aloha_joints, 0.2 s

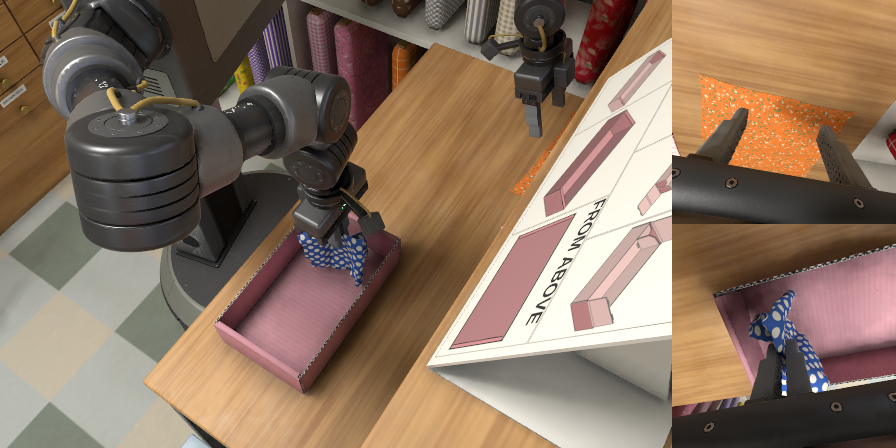R joints 121 41 -126 134 -61 6 11, 401 -265 108, 1 5 -100, -22 -97 -5, 7. L joints 110 7 -128 85 -50 9 -25, 635 99 81, 26 -5 -96, 25 97 1, 73. Torso joints 628. Base. Camera 647 -710 887, -27 49 -83, 92 38 -8
[1.912, 0.126, -2.237, 1.475, -0.869, 0.150, -0.443, 0.67, 2.105, 0.708, -2.198, 2.346, -1.057, 0.103, 0.194, 0.06, 0.628, 0.000, 0.000, 0.000]

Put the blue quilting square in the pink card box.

[1.914, 0.126, -2.236, 1.476, -0.870, 0.151, -0.443, 0.67, 2.051, 0.782, -2.167, 2.353, -1.081, 0.056, 0.141, 0.04, 0.627, 0.000, 0.000, 0.000]
